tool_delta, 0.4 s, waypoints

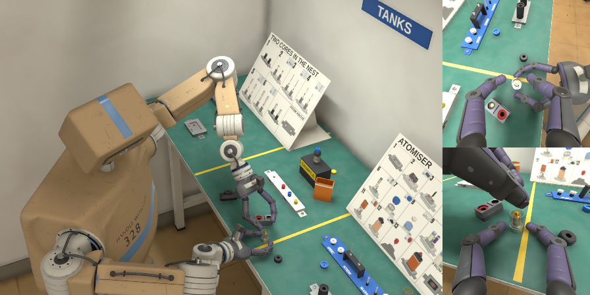R 122 1217 1080, 75 31 58, 61 0 -79, 34, tips 0 -26 146, 0 25 147. L 126 1148 1087, 42 72 -55, -78 -2 -63, 36, tips 0 27 146, 0 -26 146. Base. Camera 1227, 0 62 78, 100 1 0

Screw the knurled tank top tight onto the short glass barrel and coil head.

R500500500500500500501t500499500i500500500 L522486504509481411504t500502500i500498500 B500500500
